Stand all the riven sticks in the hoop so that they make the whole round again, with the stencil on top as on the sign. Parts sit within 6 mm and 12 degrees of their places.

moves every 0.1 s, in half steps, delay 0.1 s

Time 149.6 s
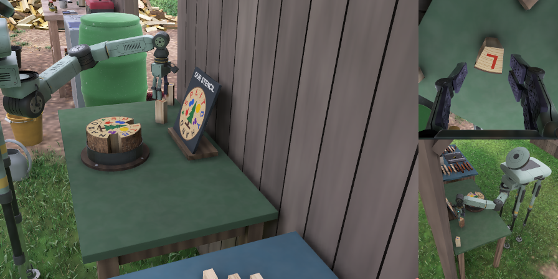C526 R452658686499600500457500410063e365619683

R501528497
R500526500499502498500
R500514500499502498479
R500506500
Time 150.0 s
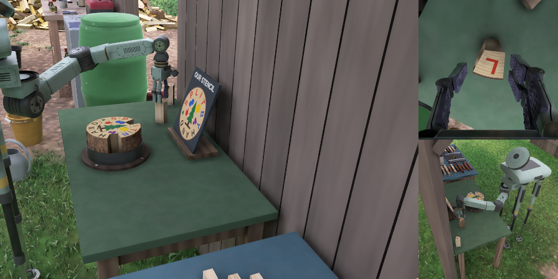C526 R453663685500600500456500410063e364621684

hold
hold
hold
R500500500
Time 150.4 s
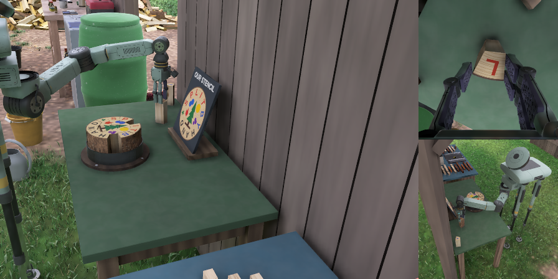C526 R453663685500600500456500410048e364621684

hold
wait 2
R500490500
R499476496502502499500
R496458482502514499500
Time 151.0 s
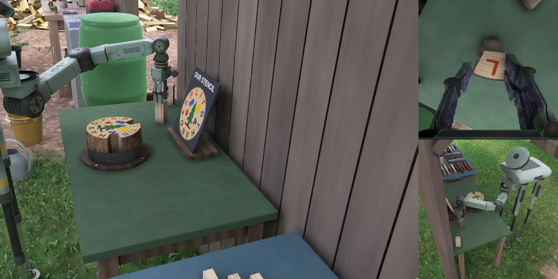C526 R453662685500600500456500410048e364621684

R489446464500528500500
R484438444499546503500
R481434428501558502500
R480434420500564500500
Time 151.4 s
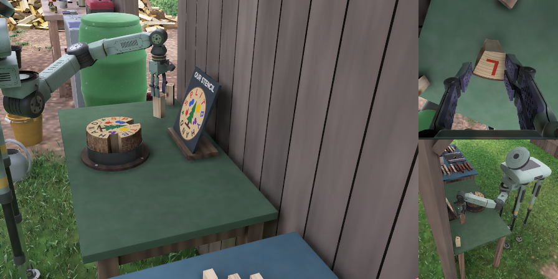C526 R451652678500600500439501421048e364616683

R479436418498566501500
R479440418498566501500
R478444414500566500500e507468483
R476450409501566502500e503460480
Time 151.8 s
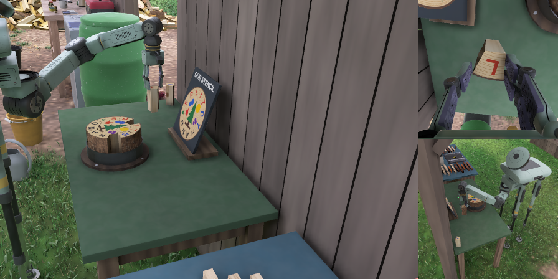C526 R446638661501600500409501459048e364610680

R475458407499564503500e510470480
R476470402498564501500
R475482401498564501500
R473492399498564501500
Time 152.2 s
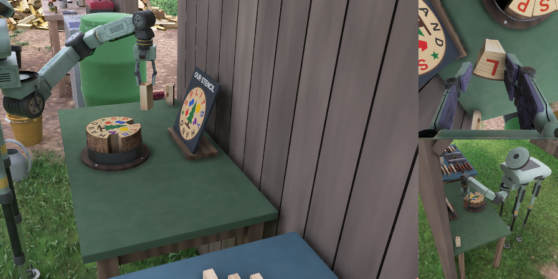C526 R441629640501600500400501507048e366604676

R473502401498562501500
R478508414498554501500
R483510429498542501500
R490508455500526500500
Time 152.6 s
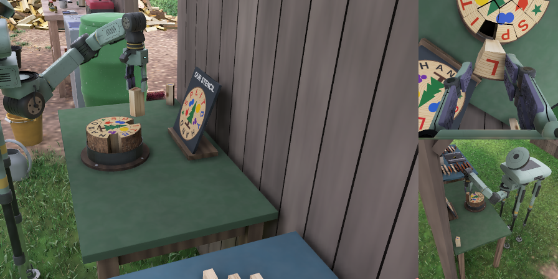C526 R435629620501600500414500550048e373605673

R495504479
R497502492
hold
hold
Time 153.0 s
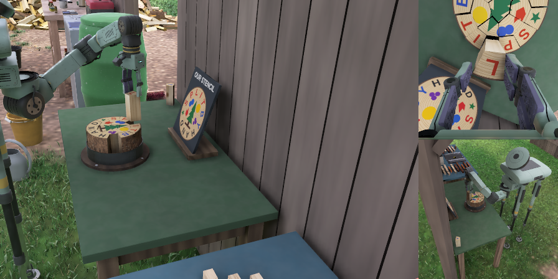C526 R433630613501600500420500560048e376606672

R500508500499500503500
R500516500
R500524500501502502500
R498530501
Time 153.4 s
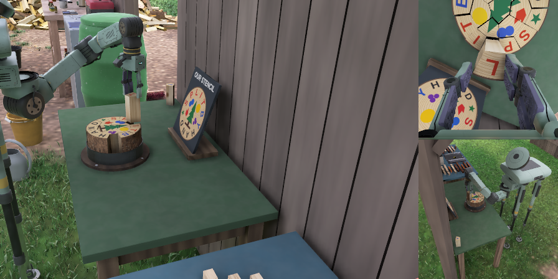C526 R434632613499600499420500560048e376607672

R497546499
R497562497e483510517
R497576497e476502517
R497580499e485514516
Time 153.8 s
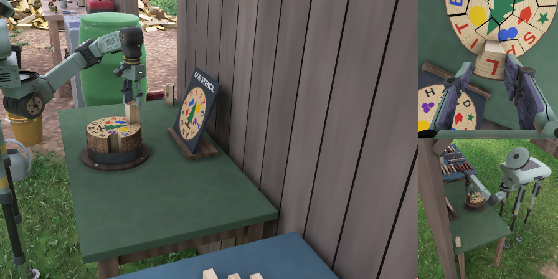C526 R433642613499600500421499561048e375610675

R500572500
R501552502
R500530500
R500514500499500498510
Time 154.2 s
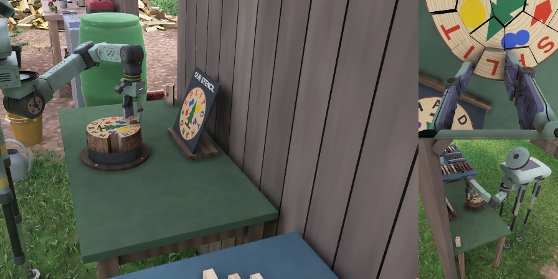C526 R433657613499600500421499561048e373614677

R500506500499500498508
hold
hold
hold
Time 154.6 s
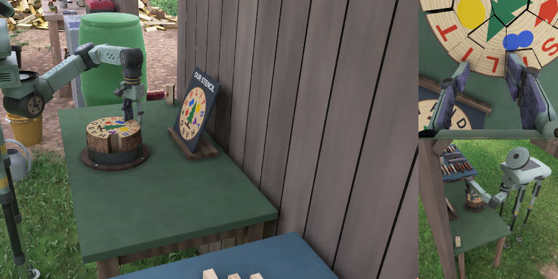C526 R433659613500600500421500561056e373615678

hold
R500488500
R500472500
R499450498
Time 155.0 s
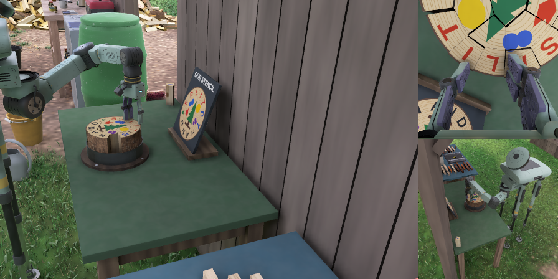C526 R433657613500600500420500561056e373615678

R497432499
R497422499
R496426499
R495456498
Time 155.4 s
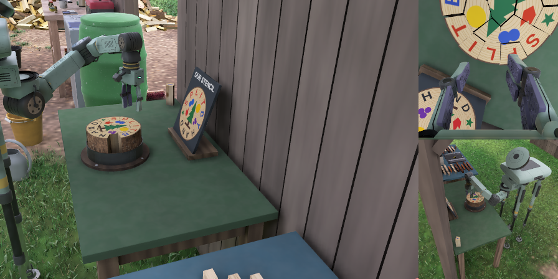C526 R432643612500600500421500561056e373609675

R492484496
hold
hold
hold
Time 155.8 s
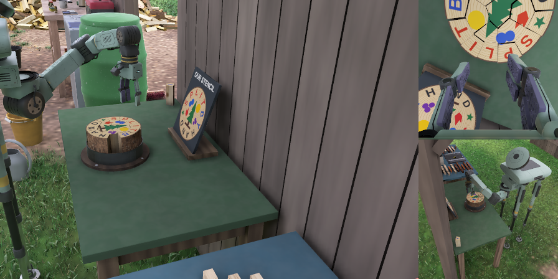C526 R431639612500600500421500561056e372606674

B500502500
B501507500
B502514501
B504521501
B505527501
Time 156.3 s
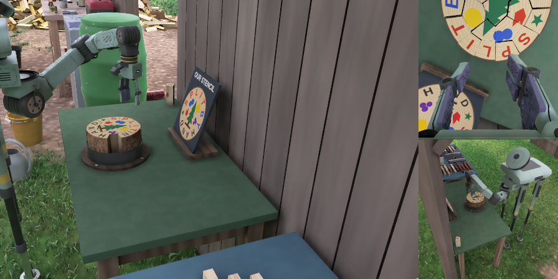C526 R430639615500600500420500561056e371606677

B506532501
B507536501
B508539502
B508539502
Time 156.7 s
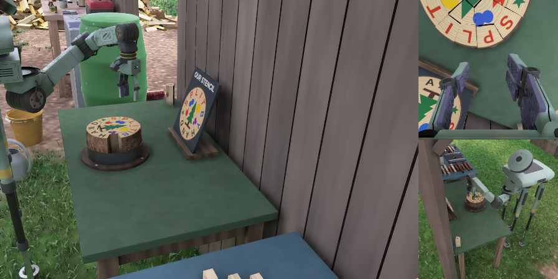C526 R427639628500600500420500560056e368606691

B507539502
B507537501
B507534501
B506531501
